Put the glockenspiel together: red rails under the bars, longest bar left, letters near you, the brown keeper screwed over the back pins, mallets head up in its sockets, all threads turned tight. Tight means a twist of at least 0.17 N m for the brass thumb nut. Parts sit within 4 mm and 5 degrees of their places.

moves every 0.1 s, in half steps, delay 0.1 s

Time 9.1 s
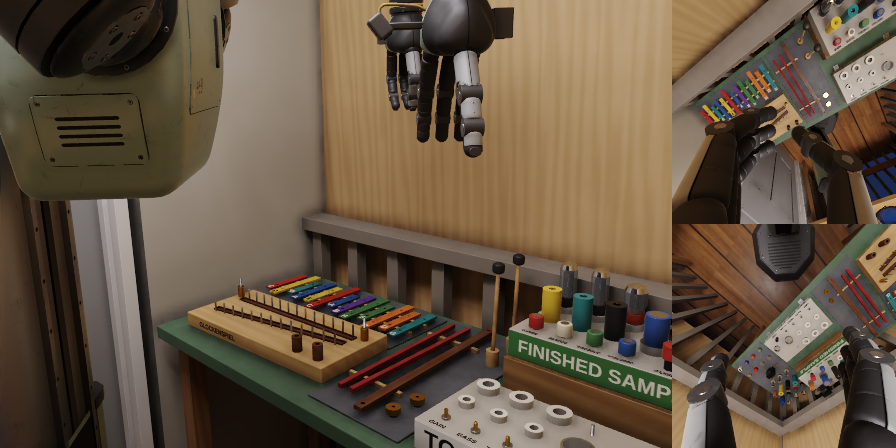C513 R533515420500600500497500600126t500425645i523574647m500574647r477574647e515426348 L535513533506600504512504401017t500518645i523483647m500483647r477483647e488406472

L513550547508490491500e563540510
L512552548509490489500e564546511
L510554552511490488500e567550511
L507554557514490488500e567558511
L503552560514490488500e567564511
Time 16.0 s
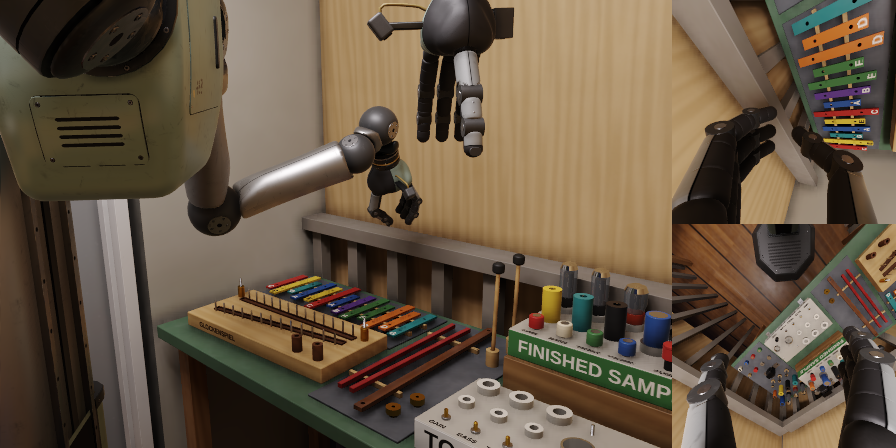C513 R533515420500600500497500600126t500425645i523574647m500574647r477574647e515426348 L531574574518587546408531477017t500518645i523483647m500483647r477483647e442557526

hold
hold
L503496495501500502500
L512494490504504502500e507498505
L521490485506506500500e508498504
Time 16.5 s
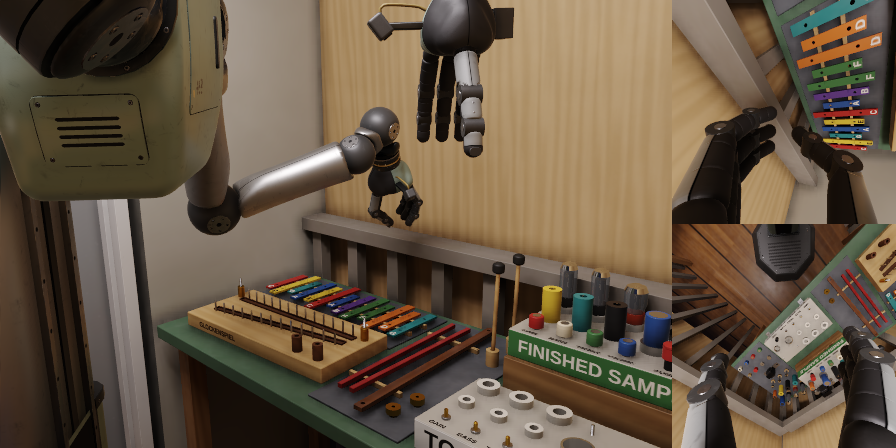C513 R533515420500600500497500600126t500425645i523574647m500574647r477574647e515426348 L532574573518587546407530478017t500518645i523483647m500483647r477483647e442557527

L529486475508508501500e512492511
L538482468513512502500e514488520
L542484460515514503500e517486523
L545484454517516501500e518484527
L543488448517518501500e519482526
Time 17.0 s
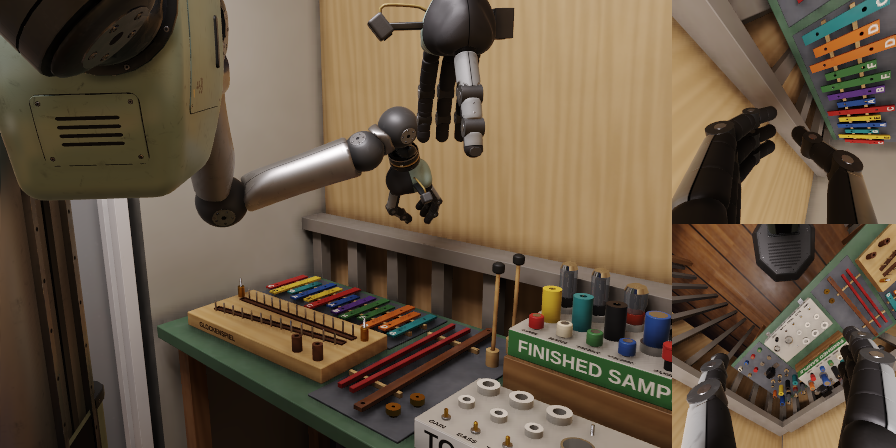C513 R533515420500600500497500600126t500425645i523574647m500574647r477574647e515426348 L542571565521582554405530491017t500518645i523483647m500483647r477483647e445554531

L540492442520522502500e520480527
L536498438523524502500e520476530
L527506436523524502500e521474532
L515512437520524502500e519472531
L503518445518524503500e517472530
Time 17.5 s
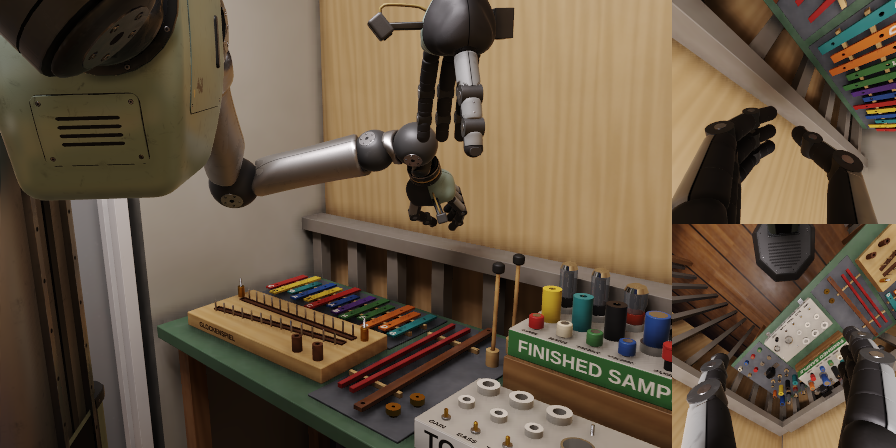C513 R533515420500600500497500600126t500425645i523574647m500574647r477574647e515426348 L552571550531570564405527517017t500518645i523483647m500483647r477483647e450547540

L493524451519524504500e516470528
L482528460517524504500e513472528
L474532469515524506500e512470527
L468530480515520506500e512470524
L461530488514518507500e509470523
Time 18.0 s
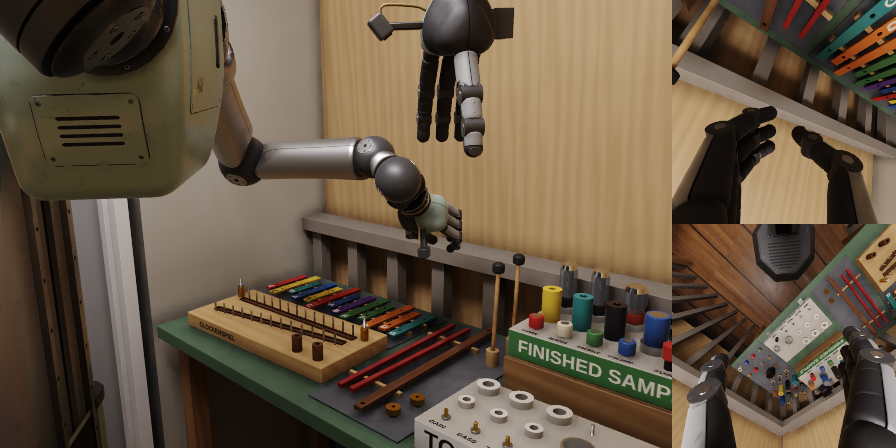C513 R533515420500600500497500600126t500425645i523574647m500574647r477574647e515426348 L548579540544559567412516544017t500518645i523483647m500483647r477483647e454536551

L459528498512516508500e505474519
L459524504509514508500e504476517
L462518508506512508500e503480513
L465516508506510508500e502484512
L472510508505506506500e502488509
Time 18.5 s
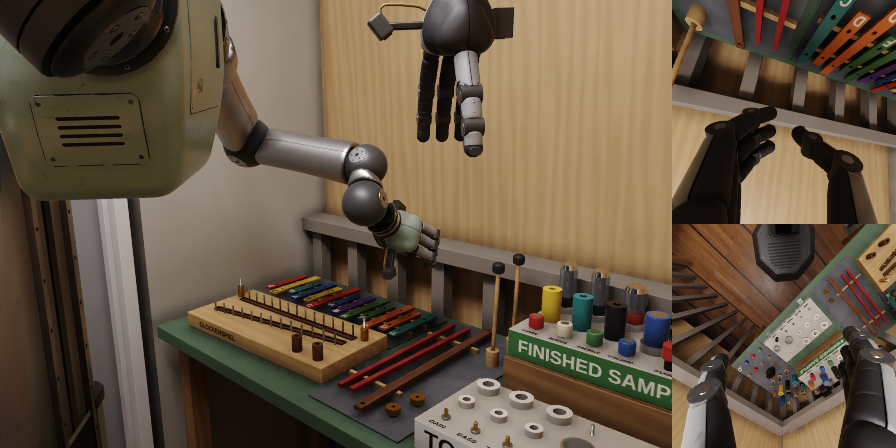C513 R533515420500600500497500600126t500425645i523574647m500574647r477574647e515426348 L537585541549557566417506556017t500518645i523483647m500483647r477483647e455528556

L478506508504504505500e501492504
L485502504503502503500e501496502
Le501500502
hold
L497498497
